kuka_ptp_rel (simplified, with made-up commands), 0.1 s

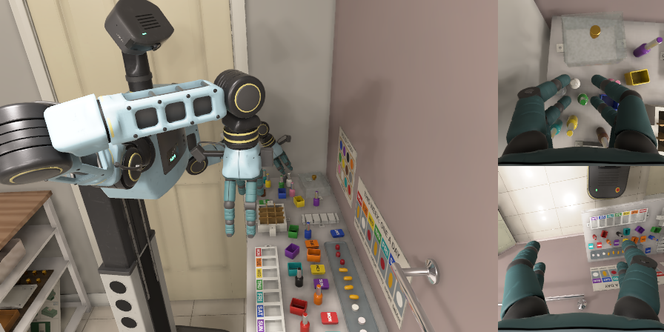R joints -2 122 23 118 -53 91 126, 364 -304 456, 0 0 -100, 0 100 0, 112, tips 19 -66 131, 19 66 131, -19 66 131, -19 -66 131. L joints -9 12 41 105 28 -78 66, 396 518 105, 49 10 -87, 20 -98 0, 29, tips 18 22 131, 19 -23 131, -19 -23 131, -19 23 131. Torso joints 865. Base. Camera 468 -841 831, -15 87 -46, 99 14 -5

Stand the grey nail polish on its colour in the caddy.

R: PTP_REL {A1 0.05, A2 -0.04, A3 -0.03, A4 0.02, A5 -0.02, A6 0.02, A7 0.00}
L: PTP_REL {A1 0.46, A2 0.49, A3 0.83, A4 -2.60, A5 1.24, A6 1.93, A7 -1.69}
L: GRIP(29.0)
